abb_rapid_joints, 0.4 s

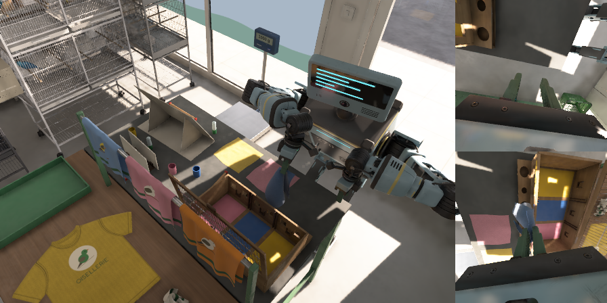R joints 153 15 -90 87 108 -96 -32, 508 -26 304, 21 1 -98, 94 26 21, 8. L joints 147 47 -93 131 113 -91 -8, 364 175 184, 0 1 -100, -100 3 0, 39. Torso joints 338. Base. Camera 1252 377 1242, -51 -48 -72, -69 73 0
T_ROB_R: MoveAbsJ [152.9,15.2,-89.6,86.7,108.2,-95.6,-32.3], vmax, fine, tool0;
T_ROB_R: g_MoveTo 8.3;
T_ROB_L: MoveAbsJ [147.2,47.1,-92.8,130.7,113.3,-91.2,-8.4], vmax, fine, tool0;
T_ROB_L: g_MoveTo 39.3;
Set_torso [338.4];
Set_base [0.0,0.0,0.0];

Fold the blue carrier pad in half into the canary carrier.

T_ROB_R: g_MoveTo 5.1;
